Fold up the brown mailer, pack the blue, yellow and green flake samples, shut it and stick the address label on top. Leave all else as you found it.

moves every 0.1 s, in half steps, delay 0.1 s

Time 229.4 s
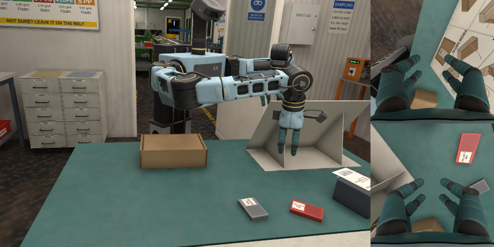C520 R587581434514598516458520411029t519477631i519523631m481523631r481478631e504541437 L600570523500600500551500414044t519530631i519470631m481470631r481530631e629535591

R541520490536532471500
R541520490534532469500
R541520493534532469500
R541520493534532469500
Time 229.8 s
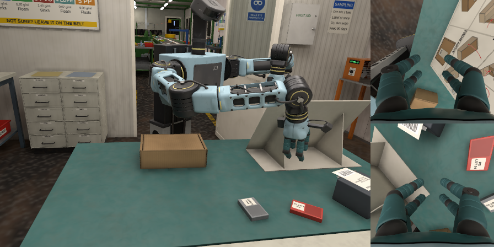C520 R594584433532590529449542425029t519477631i519523631m481523631r481478631e503547437 L600570523500600500551500414044t519530631i519470631m481470631r481530631e629535591

R541520493534530469500
R541520493534532469500
R541522493534532469500
R541522493536532471500e493542507
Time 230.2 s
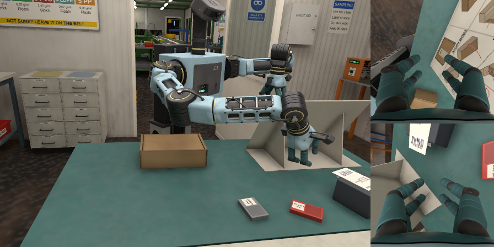C520 R600587432548580537446560440029t519477631i519523631m481523631r481478631e501553437 L600570523500600500551500414044t519530631i519470631m481470631r481530631e629535591

R542522492534532472500
R552526490531528472500
R561528490527526476500
R551524495519518482500
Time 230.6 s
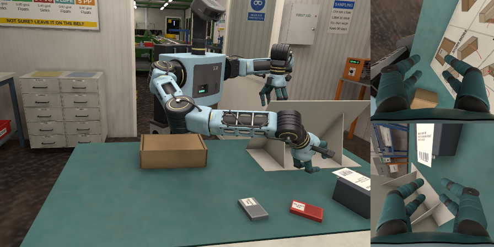C520 R607590431565564541449577462029t519477631i519523631m481523631r481478631e501560438 L600571523500600500551500414044t519530631i519470631m481470631r481530631e629535591

hold
hold
hold
R499498501501502499500
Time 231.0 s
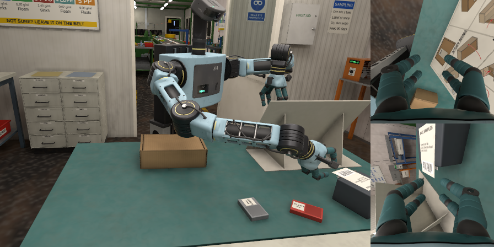C520 R615594430574554540453584474029t519477631i519523631m481523631r481478631e505563441 L600571523500600500551500414044t519530631i519470631m481470631r481530631e629535591

hold
R501500501i500498500m500499500r500501500
R514508509t500504499i500493498m500494498r500506498
R527516516t501500500i500499500m500499500r500501500
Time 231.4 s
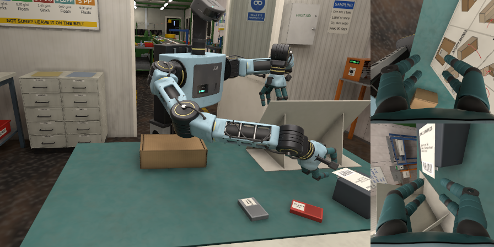C520 R615594430575553540453585475029t519477631i519523631m481522631r481478631e505563441 L600570523500600500551500414044t519530631i519470631m481470631r481530631e629535591

R539524523t500503500i500495499m500495499r500505499
R544526524500502500500t500500501i500502501m500501501r500499501
R539524523
R532520521
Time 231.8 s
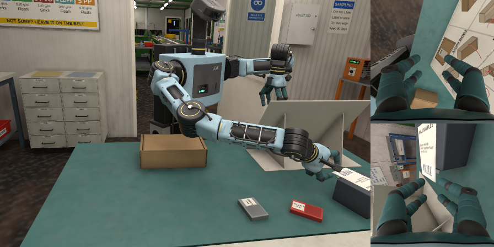C520 R620597432575553540453585475023t519480631i519519631m481519630r481481630e510564444 L600570523500600500551500414044t519530631i519470631m481470631r481530631e629535591

R527518519i500501500
R521516516r500499500
R514512511
hold
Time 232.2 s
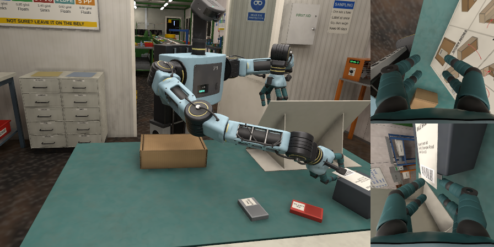C520 R625600435575553540453585476025t519479631i519521631m481520631r481480631e515564447 L600570523500600500551500414044t519530631i519470631m481470631r481530631e629535591

hold
Rt500506500i500495500m500495500r500505500
hold
Rt500506500i500495500m500495500r500505500
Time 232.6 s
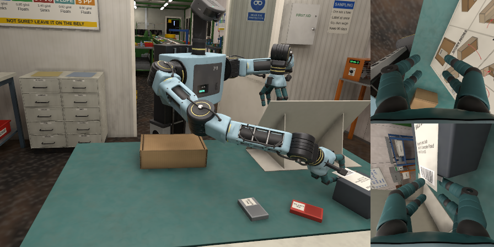C520 R627601436575553540453585476023t519480632i519520631m481520631r481480631e517564448 L600571523500600500551500414044t519530631i519470631m481470631r481530631e629535591

Rt500506500i500495500m500495500r500505500
Rt500506500i500495500m500495500r500505500
Rt500506500i500495500m500495500r500505500
Rt500506500i500495500m500495500r500505500
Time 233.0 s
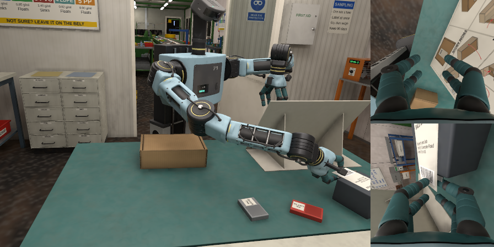C520 R627601436575553540453585476009t519488632i519514631m481513631r481486631e517564448 L600571523500600500551500414044t519530631i519470631m481470631r481530631e629535591

Rt500506500i500495500m500495500r500505500
R497496500t500501499i500495500m500495500r500505500
R499484499i500494500m500495500r500505500
R500470497t500506498i500495498m500497498r500503498
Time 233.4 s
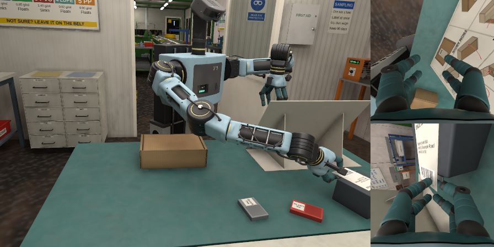C520 R627601436575553540453585476001t519492632i519509632m481508631r481492631e517564448 L600570523500600500551500414044t519530631i519470631m481470631r481530631e629535591

R501456496t500509497i500492496m500493496r500508496
R501448493t500511496i500490494m500490494r500510494
R501442490t500508496
R500440486t500508496i500488494r500510495
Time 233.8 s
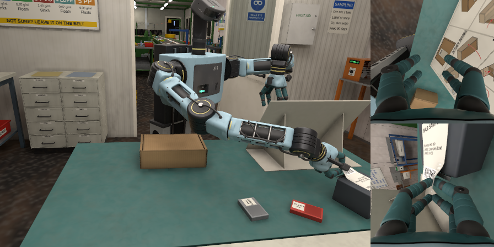C520 R627597435575553540453585476000t519495631i519508631m481506630r481494631e517562447 L600571523500600500551500414044t519530631i519470631m481470631r481530631e629535591

R502436484
R502436482t500507497
R497432480
R490430476
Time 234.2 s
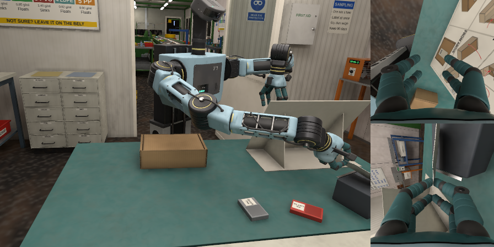C520 R628587432575553540453585476000t519495631i519507631m481506630r481494630e519557447 L600570523500600500551500414044t519530631i519470631m481470631r481530631e629535591

R485426473
R482426473
R486446480
R490466490
